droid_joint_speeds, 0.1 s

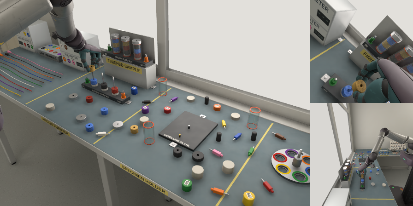R joints 5 68 51 91 69 -37 -97, 587 292 117, 0 0 -100, 93 37 0, 23, tips 15 27 124, 24 64 125, 6 66 125, -10 42 56, -22 42 51. Torso joints 783. Base. Camera 103 -806 665, 51 66 -55, 78 -63 -4

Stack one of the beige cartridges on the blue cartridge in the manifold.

[-0.05, 0.15, -0.07, -0.06, -0.21, 0.02, 0.15, 0.92, 0.000, 0.000, 0.000, 0.000, 0.000, 0.000, 0.000, 0.000, 0.000, 0.000, 0.000, 0.000, 0.000, 0.000, 0.000, 0.000, 0.000, 0.000, 0.00]
